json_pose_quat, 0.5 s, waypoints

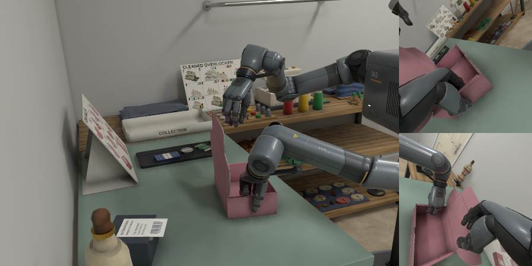R 618 -14 237, 11 2 -99, 70 71 9, 28, tips 17 24 123, 26 69 124, 6 69 124, -13 40 66. L 617 167 37, 10 2 -99, 2 100 3, 3, tips 17 -37 123, 24 -56 124, 6 -57 123, -14 -43 56. Base. Camera 865 1032 581, -11 -94 -33, -99 14 -5
{"right": {"position": [0.618, -0.014, 0.237], "rotation": [0.044, 0.377, 0.924, 0.031], "gripper": 0.028, "thumb": [0.017, 0.024, 0.123], "index": [0.026, 0.069, 0.124], "middle": [0.006, 0.069, 0.124], "ring": [-0.013, 0.040, 0.066]}, "left": {"position": [0.617, 0.167, 0.037], "rotation": [0.049, 0.011, 0.999, 0.012], "gripper": 0.003, "thumb": [0.017, -0.037, 0.123], "index": [0.024, -0.056, 0.124], "middle": [0.006, -0.057, 0.123], "ring": [-0.014, -0.043, 0.056]}, "base": [0.000, 0.000, 0.000]}

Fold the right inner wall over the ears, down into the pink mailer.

{"right": {"position": [0.663, 0.024, 0.314], "rotation": [0.036, 0.663, 0.747, 0.034], "index": [0.025, 0.069, 0.124]}, "left": {"position": [0.617, 0.167, 0.034], "rotation": [0.050, 0.011, 0.999, 0.012], "gripper": 0.000, "thumb": [0.022, -0.065, 0.110], "index": [0.023, -0.042, 0.118], "middle": [0.006, -0.045, 0.117], "ring": [-0.014, -0.043, 0.057]}}
